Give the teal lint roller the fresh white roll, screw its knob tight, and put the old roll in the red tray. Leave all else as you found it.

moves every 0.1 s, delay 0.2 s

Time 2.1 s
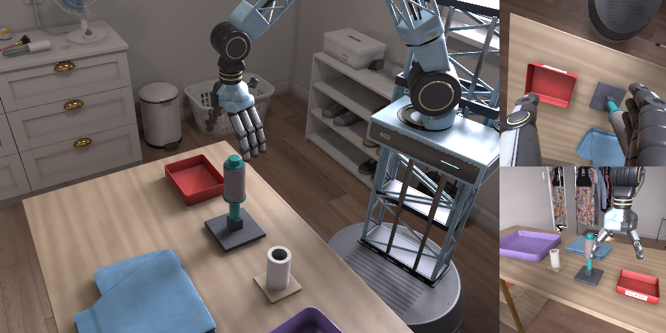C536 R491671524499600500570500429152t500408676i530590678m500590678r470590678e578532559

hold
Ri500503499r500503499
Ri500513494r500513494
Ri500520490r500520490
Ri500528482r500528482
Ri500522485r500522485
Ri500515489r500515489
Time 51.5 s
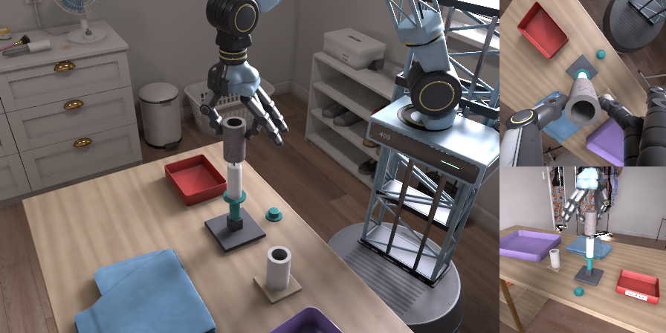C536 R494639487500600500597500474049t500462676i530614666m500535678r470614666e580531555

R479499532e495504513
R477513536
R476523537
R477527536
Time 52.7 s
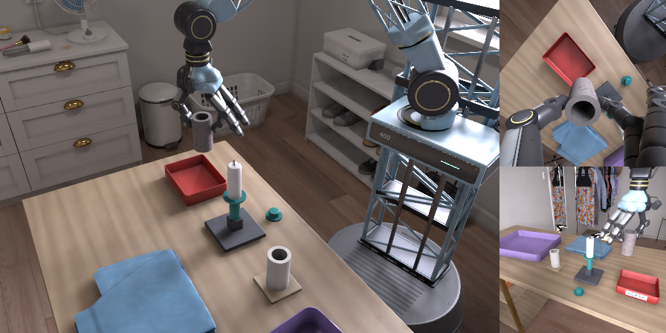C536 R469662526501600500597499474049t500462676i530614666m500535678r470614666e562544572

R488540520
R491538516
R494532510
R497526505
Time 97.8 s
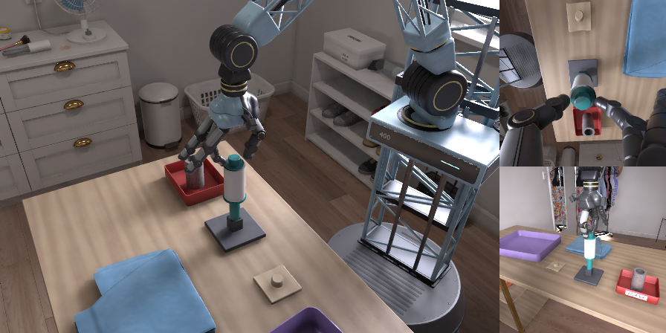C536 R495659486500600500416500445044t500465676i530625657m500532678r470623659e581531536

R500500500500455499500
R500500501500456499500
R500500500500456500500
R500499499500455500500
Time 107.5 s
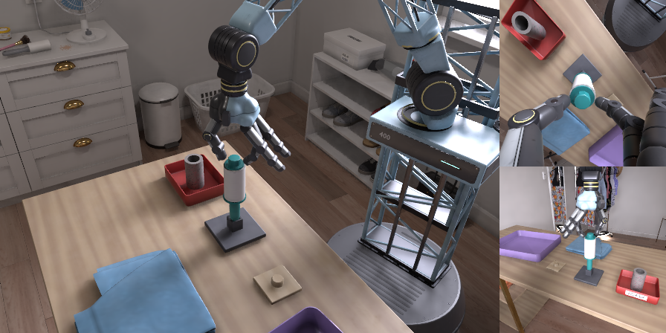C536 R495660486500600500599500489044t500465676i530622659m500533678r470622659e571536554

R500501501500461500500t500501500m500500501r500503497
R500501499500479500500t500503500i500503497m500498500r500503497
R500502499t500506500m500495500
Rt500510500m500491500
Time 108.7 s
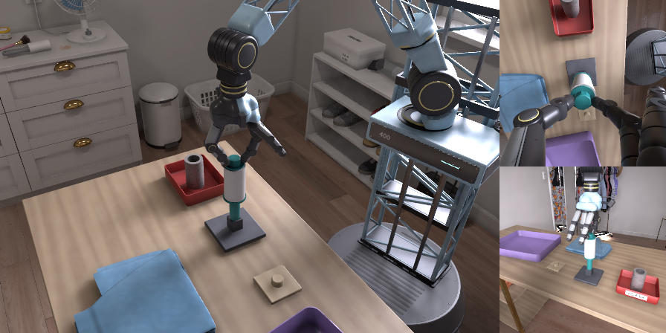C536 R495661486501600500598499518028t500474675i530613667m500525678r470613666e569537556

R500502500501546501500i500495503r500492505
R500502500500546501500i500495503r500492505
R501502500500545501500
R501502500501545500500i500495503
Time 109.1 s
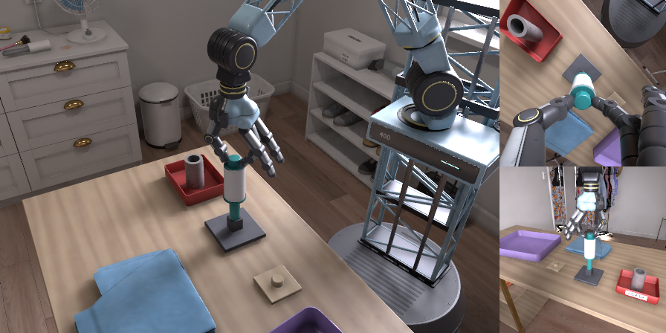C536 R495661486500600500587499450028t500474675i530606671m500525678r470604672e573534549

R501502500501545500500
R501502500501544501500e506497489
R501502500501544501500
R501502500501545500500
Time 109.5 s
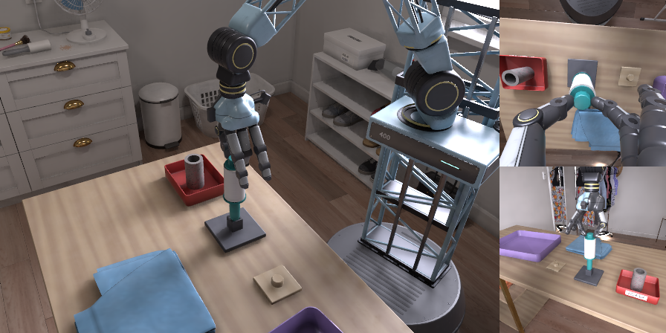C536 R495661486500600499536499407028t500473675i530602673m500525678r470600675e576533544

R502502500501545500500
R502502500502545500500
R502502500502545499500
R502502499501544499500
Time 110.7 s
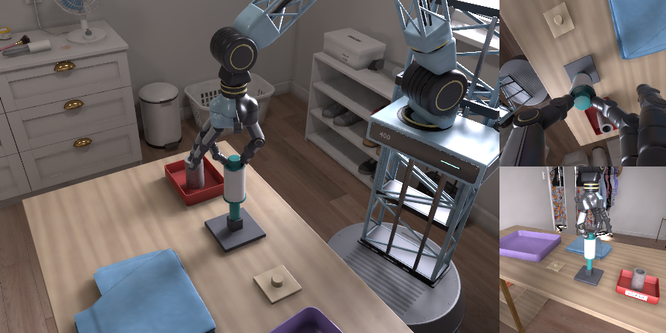C536 R494661487499600500400499509028t500473675i530602674m500525678r470600675e584531529

R501502498500545499500
R501502498500544499500
R501502498500544499500
R501502498500545499500
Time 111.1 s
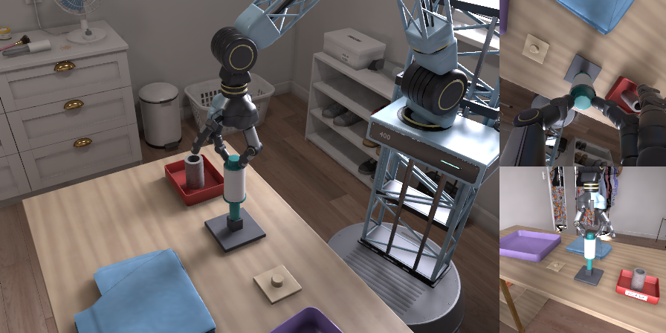C536 R495661487499600500428499570028t500474675i530602674m500525678r470600675e586531525

R501501498500545500500
R501501498499533500500
R500501498499515500500
hold
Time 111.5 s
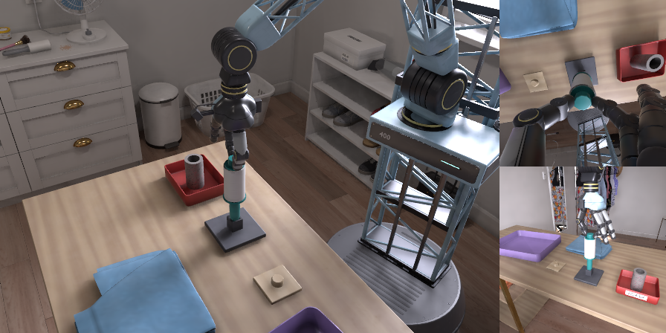C536 R495661486499600501481499598028t500474675i530602674m500526678r470600675e588531521

hold
R500501499499506499500
R500501499499513499500
R500501498499516500500
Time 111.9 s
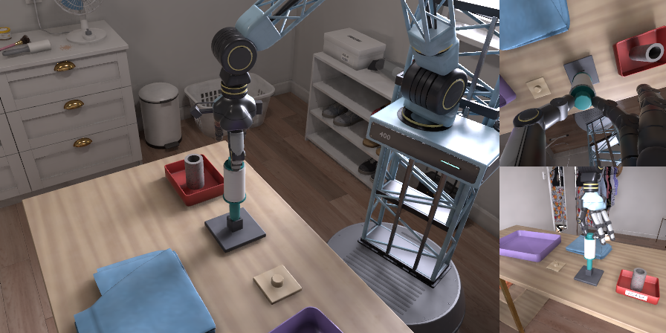C536 R495661486500600501489499599028t500474675i530602674m500526678r470600675e588532520

R501501499499516500500
R501501499499510500500
R501501499499504500500
hold
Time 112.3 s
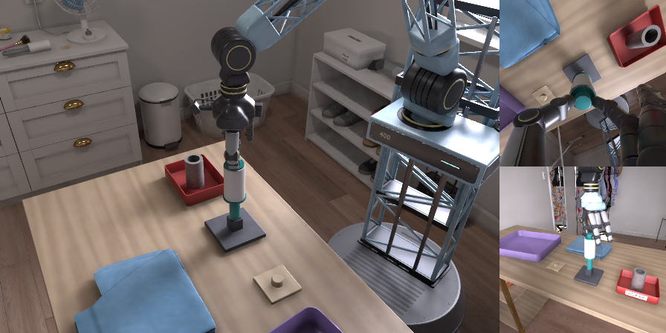C536 R495661486500600501509499600029t500474675i530602674m500526678r470600675e588532519

hold
R500500499t500510497m500481494
Rt500504499m500494498
R500499499t500499500m500501500
R500498499t500499500m500499500
R500496500m500499500
R500492500t500499500m500500499
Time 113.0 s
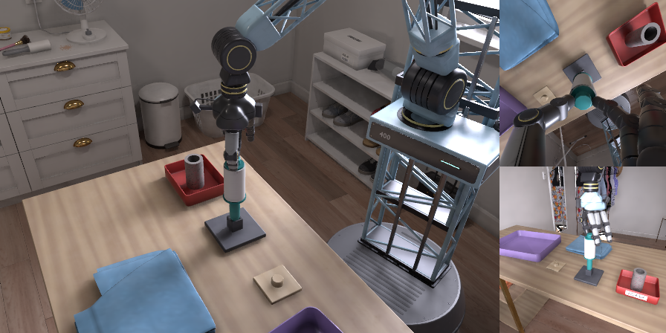C536 R495661486500600500510500600031t500474675i530602674m500528679r470600675e589532519

R500486500t500497500m500502499
R500480500t500493500i500505497m500506499r500506497
R500473500t500489500i500513492m500509500r500514491
R500467500t500487500i500513491m500511500
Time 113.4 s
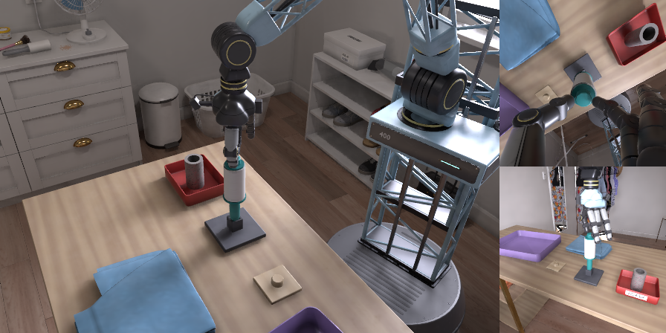C536 R495656486500600500510500599033t500472675i530602674m500528678r470600675e591530520

R500470501t500487500i500511492m500511500r500510493
R500477501t500487501i500506496m500512500r500512491
R500485500t500487501i500507494m500512500r500511491
R500490500i500505496
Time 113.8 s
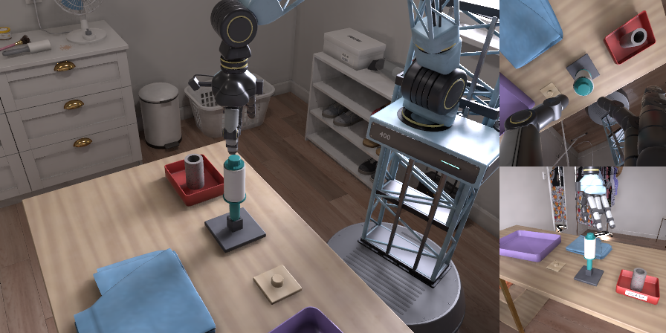C536 R495643486499600500510500599058t500459675i530612667m500540678r470614666e595528523

Ri500509493r500504496
Rr500505496
hold
Rr500504496
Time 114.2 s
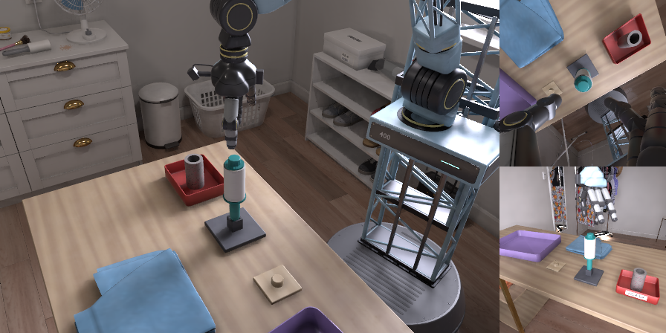C536 R495640486500600500510500599078t500449676i530622660m500550678r470621661e596527524

Ri500502498r500501499
hold
hold
hold
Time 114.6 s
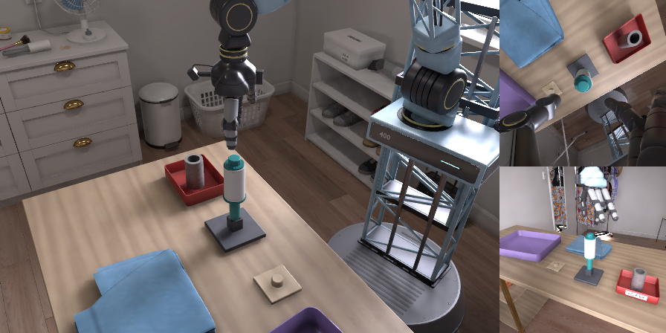C536 R495640486500600500510500599079t500448676i530623658m500550678r470625657e596527524

hold
hold
hold
hold
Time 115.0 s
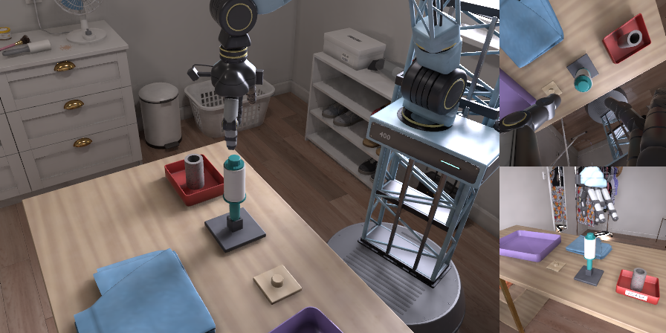C536 R495640486500600500510500599079t500448676i530623659m500550678r470625657e596527524

hold
hold
hold
hold
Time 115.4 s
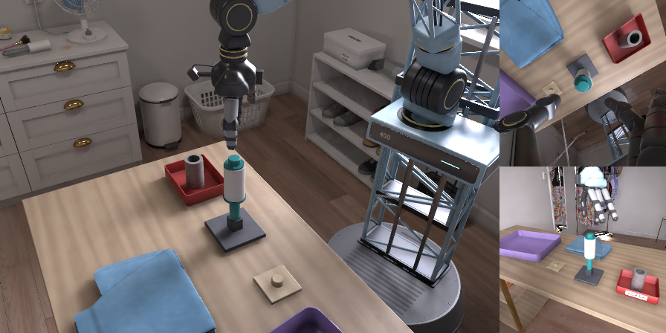C536 R495640486500600500510500599079t500448676i530623659m500550678r470625657e596527524

done
